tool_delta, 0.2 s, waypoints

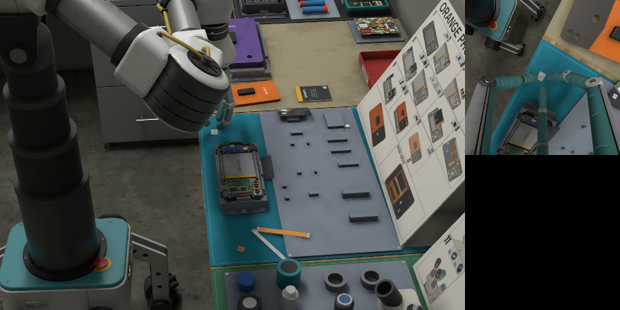R -38 933 1291, 0 100 0, 100 0 7, 19, tips 0 -16 199, 14 8 199, -14 8 199. Base. Camera 958, 0 62 78, 100 0 0

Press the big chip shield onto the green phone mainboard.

R500500501500500500499t500500500i500500500m500500500 B500500500
